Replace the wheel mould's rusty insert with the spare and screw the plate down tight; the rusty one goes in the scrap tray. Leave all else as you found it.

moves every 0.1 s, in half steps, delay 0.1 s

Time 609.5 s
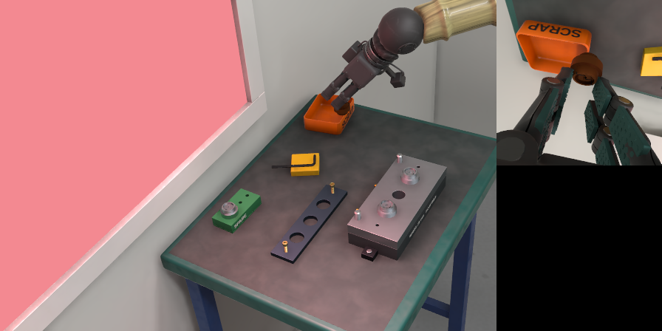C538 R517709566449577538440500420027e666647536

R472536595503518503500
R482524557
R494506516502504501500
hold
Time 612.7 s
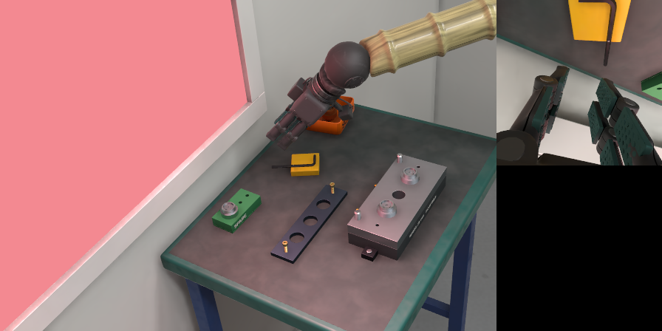C538 R485713534440577522465500406036e639652529

R435496408501478504503
R435494408500478506503
R436492410500478506500
R436494410502478506500
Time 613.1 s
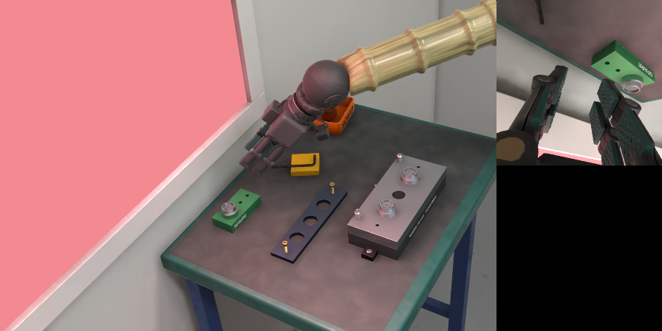C538 R471712514435575512481499402039e627654524

R437496407502478506500
R451496428502484506500
R479498468501492504500
R496496495
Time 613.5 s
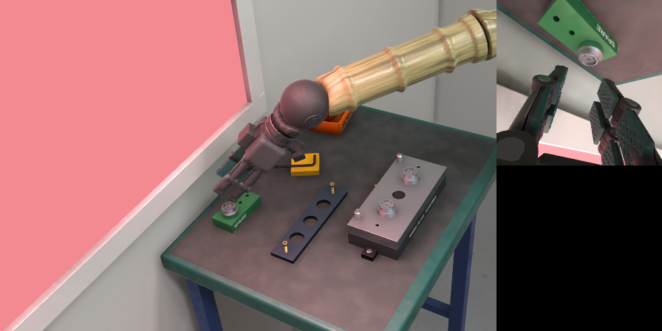C538 R460712499431573505493500400039e618657519

hold
hold
R492518502
R486536502
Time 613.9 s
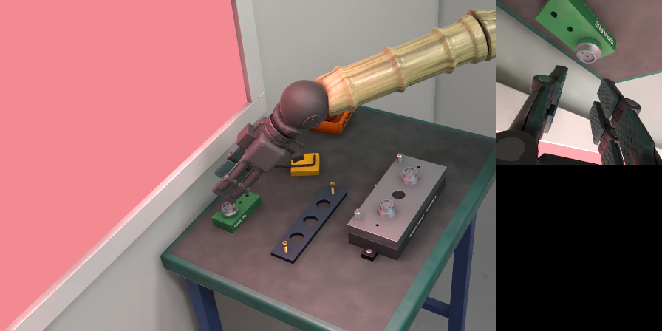C538 R460713499431572505493500400039e617658519

R484542500
R487534499
R491526498
R492518500
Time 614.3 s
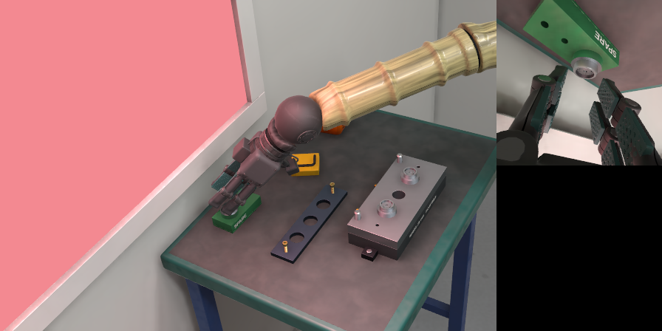C538 R457721499431572504493500400039e614662518

R496508501
R500502500500500500461
hold
hold
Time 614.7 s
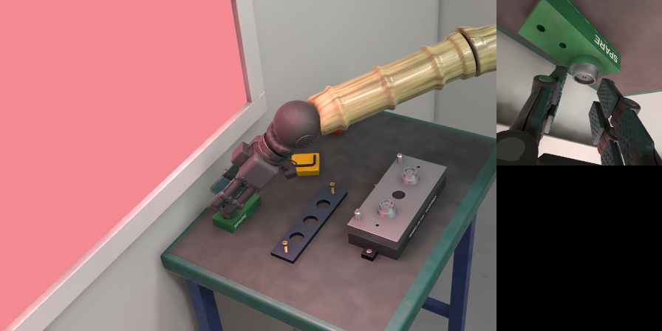C538 R456722500431572505493500400027e614663518

R500500500
hold
R500492500
R500482500
R508470500
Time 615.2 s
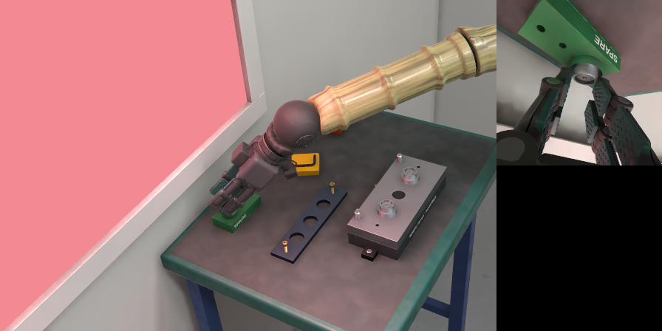C538 R456721500431572505493500400027e614662518

R522464498
R559468494
R595478490500498500500
R614484491
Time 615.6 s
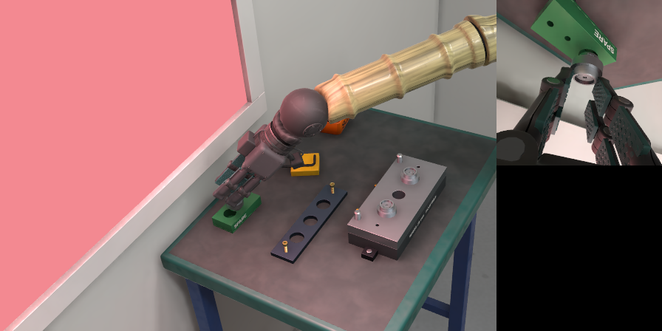C538 R465715499431572505493500400027e625655523

R614488491e599472543
R611488490499498498500e596478538
R613488489
R615486489499498498500
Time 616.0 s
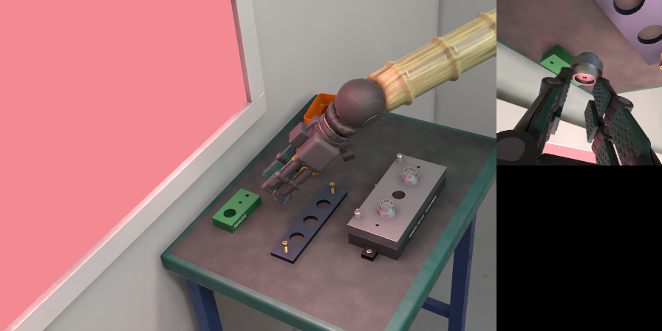C538 R490712497430572505494501400027e647648531

R613486489
R612488492499498498500
R614488491
R613488489499498498500
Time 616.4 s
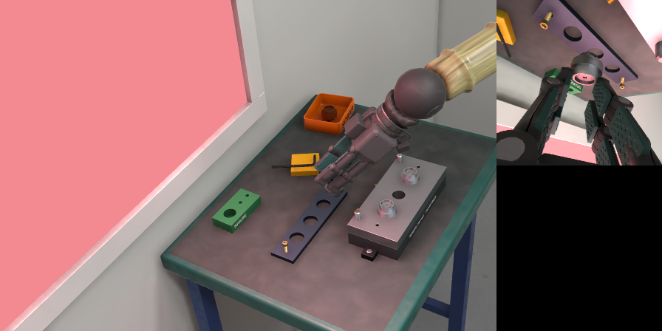C538 R515709496430572504495501400027e669645536

R609490489499498498500
R589506492499498498500
R563518495
R532518497
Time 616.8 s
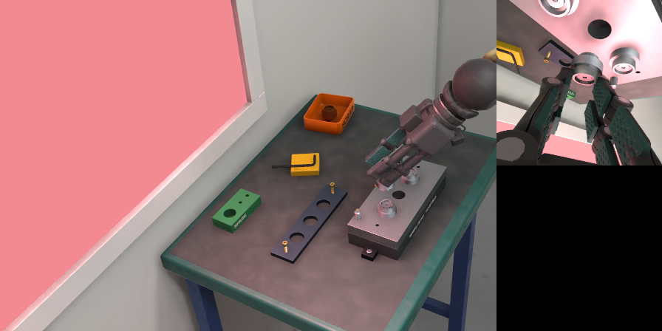C538 R537709494430572503496501400027e687646538

hold
hold
hold
R500506500
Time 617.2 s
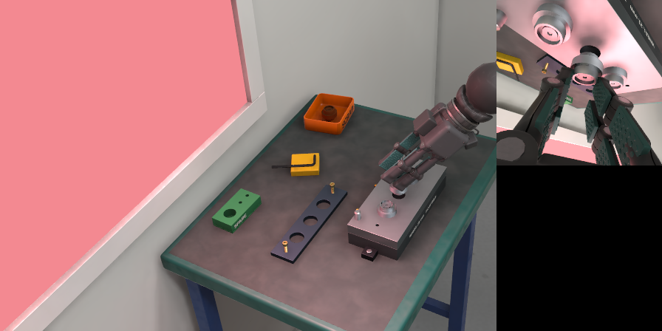C538 R539710494431572503496501400027e688646538

R499514498501498502500
R499516498e498516507
R500514500
R500514500
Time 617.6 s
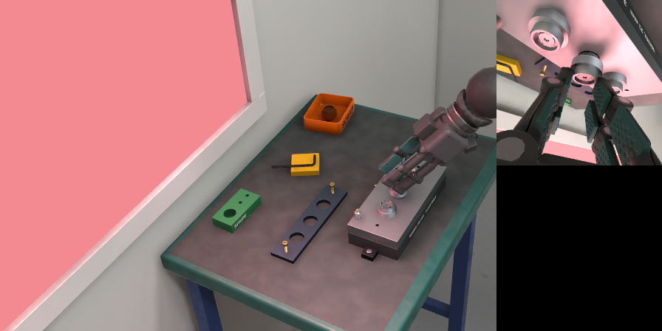C538 R539713494430572503497501400027e688648539

R500518500
R500522500
R500526500
R498530501
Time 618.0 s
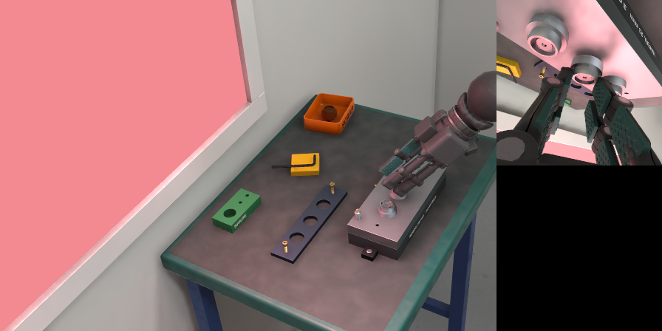C538 R540714493429571503497501400027e688649540

R498532501
R498532501
hold
hold
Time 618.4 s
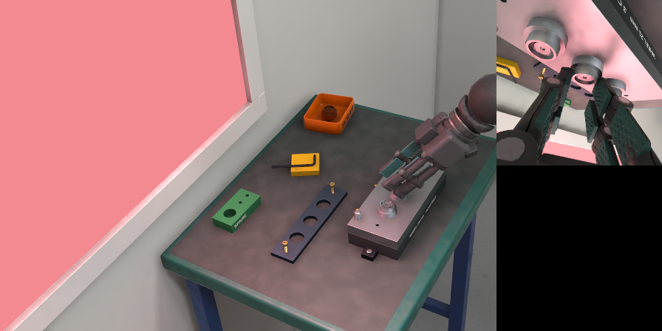C538 R540715493429570503497502400027e688649540

R498520501
R498512501
R498504501
R498496501
R498494501
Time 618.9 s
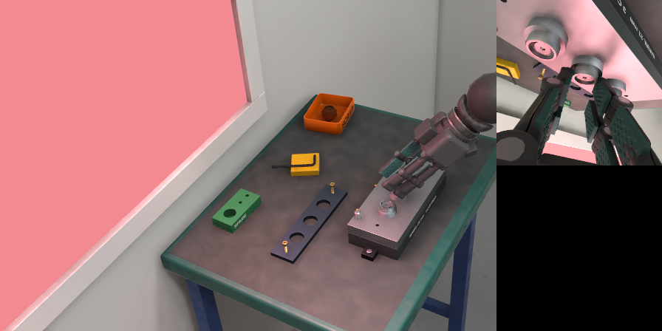C538 R540715493430572503497501400027e688649540

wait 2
R500496500
R500498500
hold
R500500500500502500511
hold
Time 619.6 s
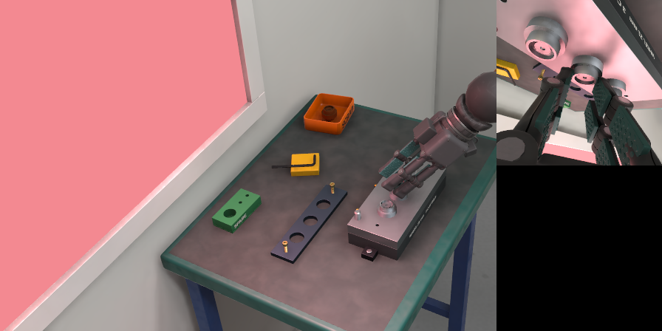C538 R539715493431572503497501400027e687648540

hold
hold
R500498500
R506482500
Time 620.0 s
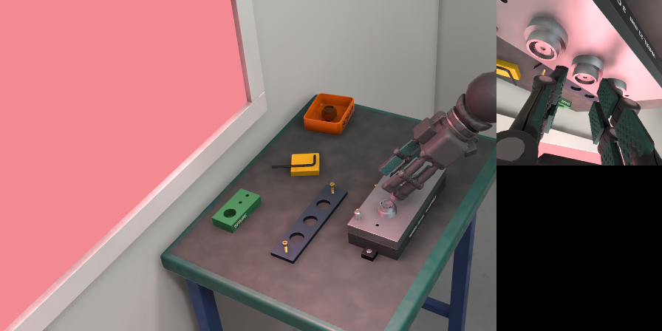C538 R539715494431572503496501400038e688648539

R508464500501496498507
R485458498513484486500e477466484
R454464498523472471510e427454475
R426484495528462459500e384462470
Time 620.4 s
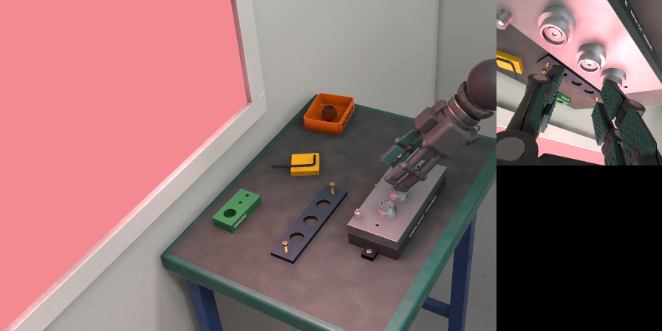C538 R538707494436577502505507400048e682642536

R414502495529454455507
R410514498525450456500
R410522498521446457508
R412534495517446458500
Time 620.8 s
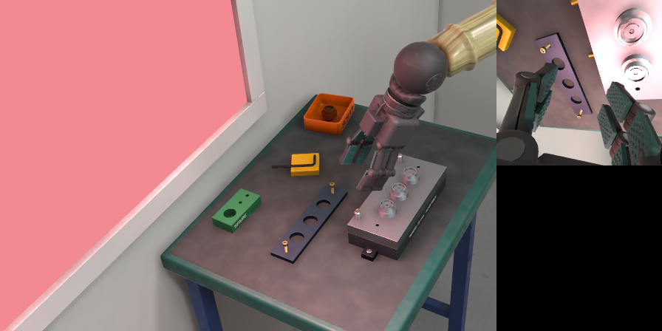C538 R519708493464593501544518412063e650640528

R412550497513446457505
R418568498508448461500
R431576496504456468500
R460550499503474481500
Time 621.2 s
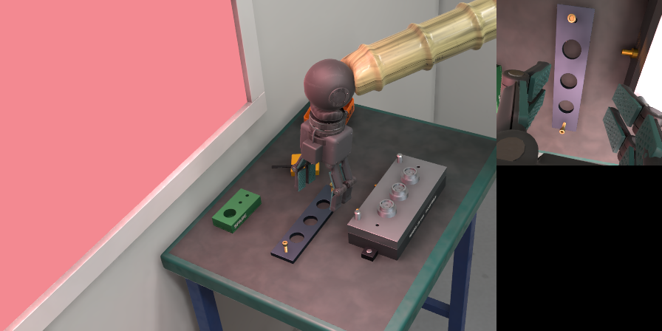C538 R501720492495600499578503438074e618652517

R488516501
hold
hold
hold
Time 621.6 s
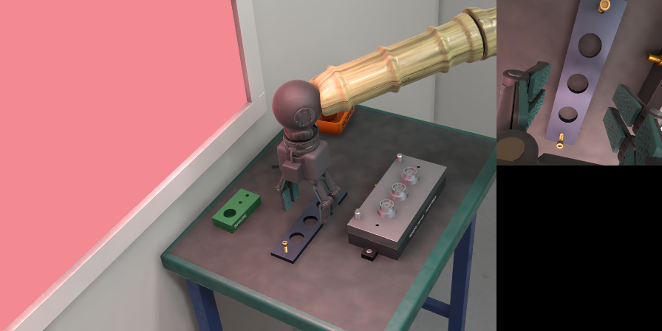C538 R498724492501600500583499444074e615654515

hold
R500514500501500502495
R498530501500498500493
R498536501
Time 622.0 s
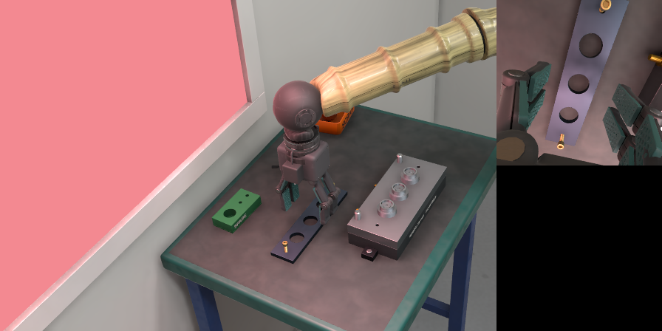C538 R498726492500600500583500444066e615655516

R500530500500500500500
R499522498
R500514500
R500508500
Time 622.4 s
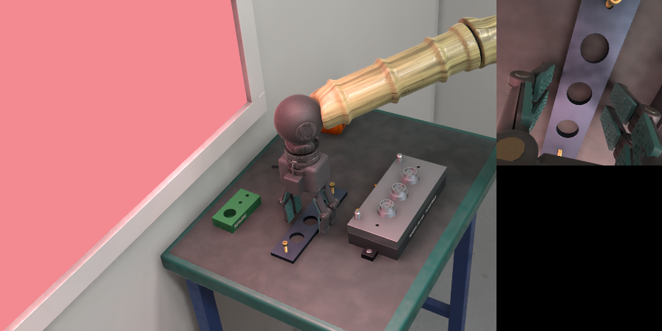C538 R497732492501600500583499444067e614658516

hold
hold
R499500498500500500460
R499500498500500500460
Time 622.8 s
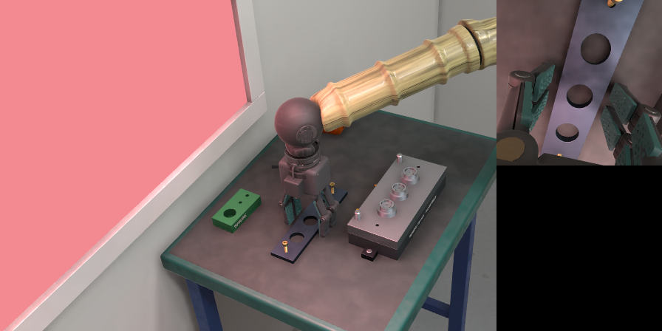C538 R497733492501600500583499444065e614658517

R500500500500500500460
R500502500500500500460
R500500500500500500490
R500500500500500500490
R500496500500500500490
R500488500
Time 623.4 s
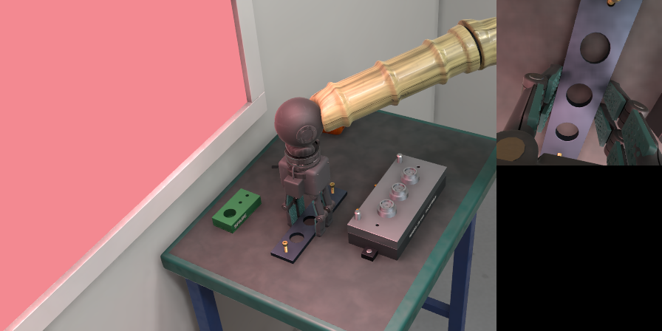C538 R497733492501600500583499444050e614658517

R500478500
R500466500
R510450499
R525430499
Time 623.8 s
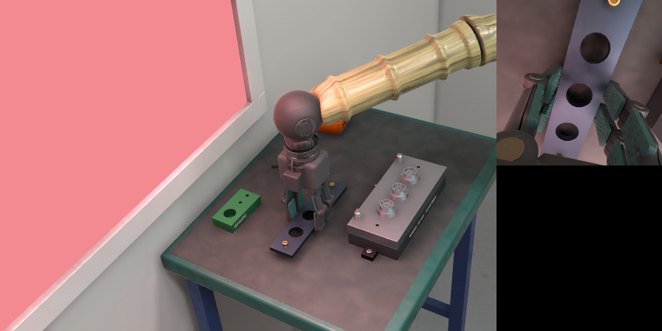C538 R498727492501600500583499444050e615655516

R548420501
R571424501
R592440502
R604458502
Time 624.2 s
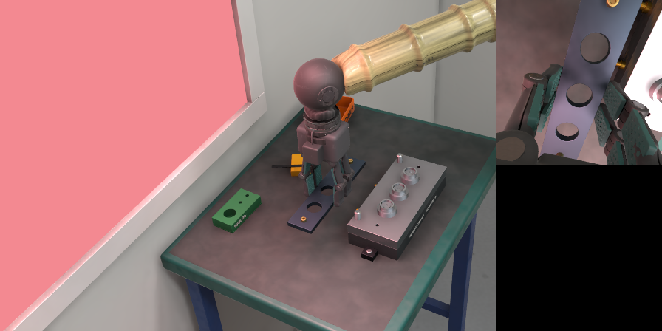C538 R513712493500600501583500444050e630645521

R608474501
R609486503
R596504503
R571524501
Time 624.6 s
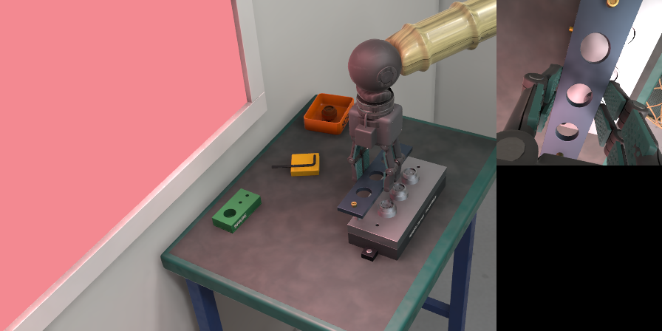C538 R535710493500600501583501445050e650641529

R539528500
R515514500
R504500499
hold
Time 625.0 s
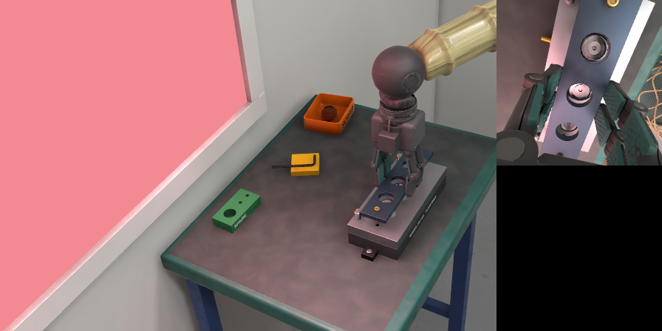C538 R541714494501600500583500444050e654643531

hold
R499500498
R499504498
R499508498502500501500
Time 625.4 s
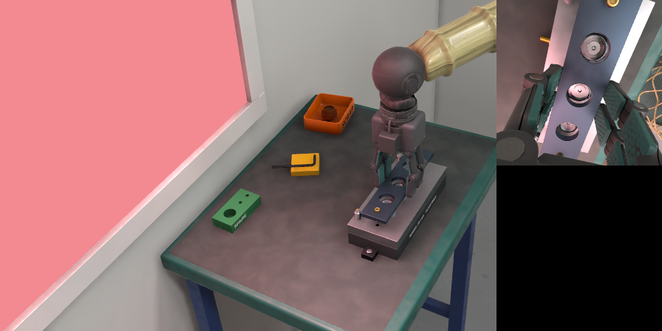C538 R541715493501600500583500444050e654643531

R499506498
R502504499
R502506499
R500506500
hold
R499506498
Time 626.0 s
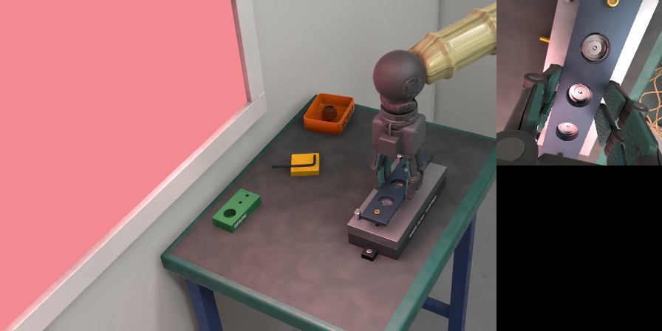C538 R541716493500600501583501444050e654643531

hold
R501506498
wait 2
R500506500500498500500
R500506500500500500500
R500506500500504500500
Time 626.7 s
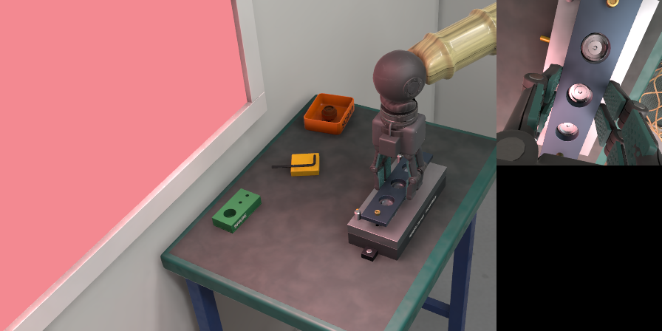C538 R541716493500600501583501445050e654643531

hold
R499506498500500500500
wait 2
R500506500502498499500
hold
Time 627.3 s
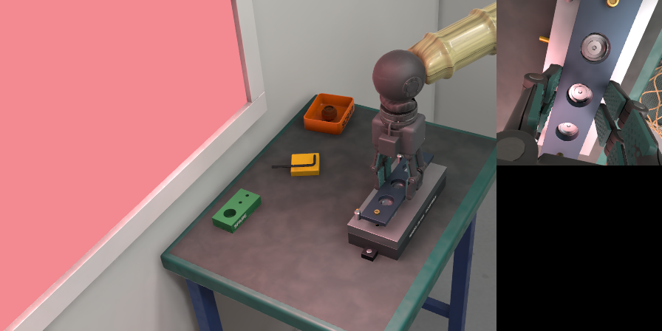C538 R541716493500600501583500444050e654643531

hold
R499506498
hold
R501506498
hold
R504506499
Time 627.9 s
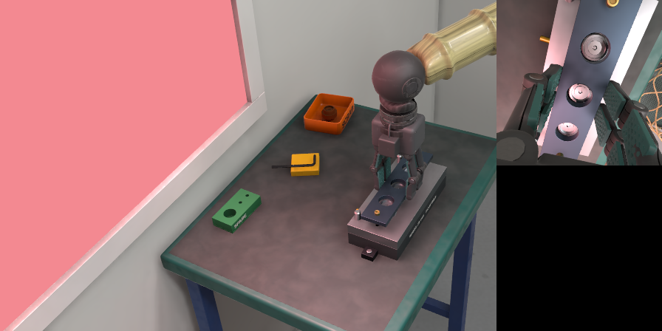C538 R541716493500600501583501445050e654643531

R502506499500498500500
hold
R500506500500502500500
R500506500502506499500
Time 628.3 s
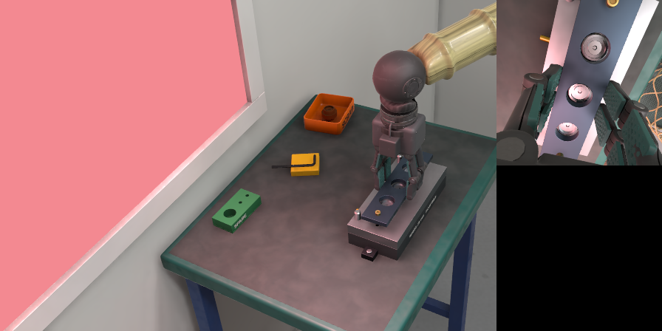C538 R541716493500600501583500445050e654643531

R499506498502502499500
hold
R500506500501498502500
hold
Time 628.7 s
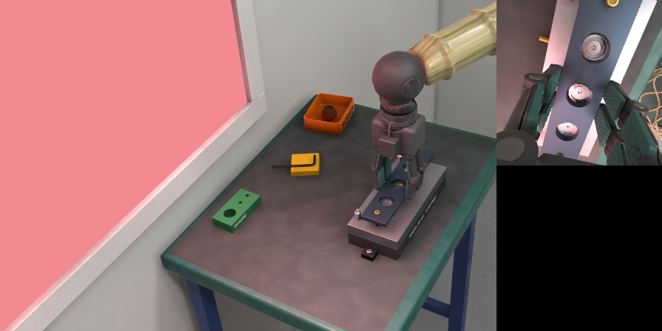C538 R541716493500600502583501445050e654642531

hold
R500510500500500500516
hold
hold
